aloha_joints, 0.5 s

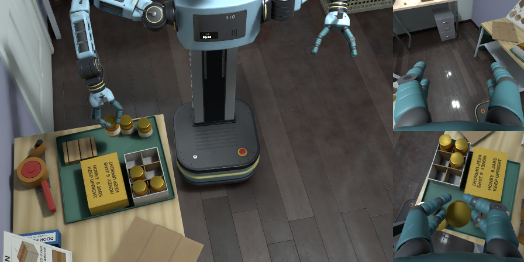R joints 55 121 -69 126 -69 42 -114, 377 -433 970, 48 21 -85, 40 -92 0, 18, tips 19 -19 128, 19 14 127, -19 30 131, -19 -30 131. L joints 103 134 -60 144 -63 65 -91, 328 367 1185, 80 -18 -57, -25 -97 -4, 112, tips 19 66 131, 19 -66 131, -19 -66 131, -19 66 131. Torso joints 684. Base. Camera 1488 -185 2547, -55 3 -84, 10 99 -3
[1.795, 2.344, -1.041, 2.510, -1.100, 1.128, -1.592, 1.00, 0.019, 0.066, 0.131, 0.019, -0.066, 0.131, -0.019, -0.066, 0.131, -0.019, 0.066, 0.131, 0.957, 2.106, -1.204, 2.191, -1.200, 0.741, -1.987, 0.16, 0.019, -0.019, 0.128, 0.019, 0.014, 0.127, -0.019, 0.030, 0.131, -0.019, -0.030, 0.131, 0.684, 0.000, 0.000, 0.000]

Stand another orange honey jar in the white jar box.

[1.797, 2.346, -1.042, 2.510, -1.098, 1.129, -1.594, 1.00, 0.019, 0.066, 0.131, 0.019, -0.066, 0.131, -0.019, -0.066, 0.131, -0.019, 0.066, 0.131, 0.830, 1.632, -0.921, 2.038, -1.578, 0.913, -1.560, 0.16, 0.019, -0.019, 0.128, 0.019, 0.014, 0.127, -0.019, 0.014, 0.127, -0.019, -0.014, 0.127, 0.684, 0.000, 0.000, 0.000]
